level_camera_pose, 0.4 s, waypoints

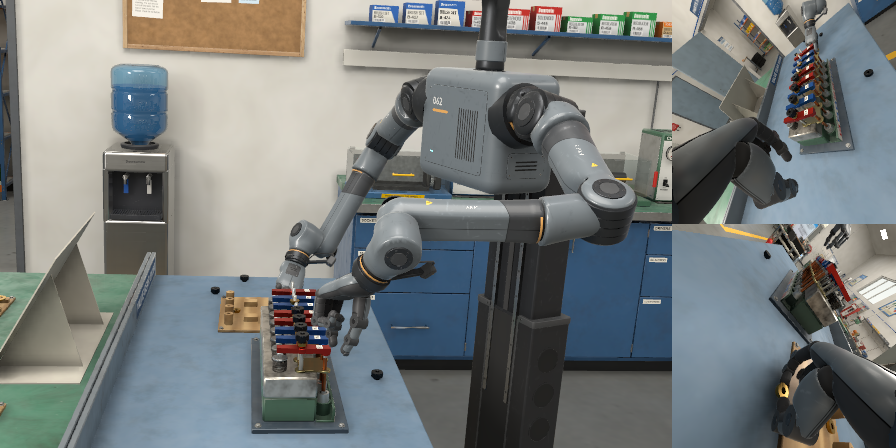R -99 715 1970, -27 96 -2, -8 -4 -100, 7, tips 17 29 107, 25 61 109, 6 44 66, -13 41 59. L 30 502 1264, -13 98 -11, 66 0 -75, 13, tips 16 -26 123, 25 -67 125, 6 -43 74, -13 -40 67. Base. Camera 719, 1 23 97, 100 -5 0
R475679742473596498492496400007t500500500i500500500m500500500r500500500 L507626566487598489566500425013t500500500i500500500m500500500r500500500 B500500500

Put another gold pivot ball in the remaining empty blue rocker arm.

R475667741473596499490496401000t501503499i500496499m500500501
